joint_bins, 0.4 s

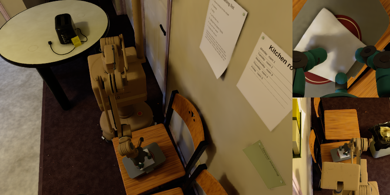R joints 6 81 163 24 89 -30, 597 31 550, 5 41 -91, 91 35 21, 50, tips 0 -35 120, 30 18 120, -30 17 120. Torso joints 17. Camera 1075 -37 1804, -60 14 -79, 27 96 -4

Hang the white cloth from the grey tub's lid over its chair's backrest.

127 132 127 126 129 129 96 128 128 128 128 128 128 128 128 128 128
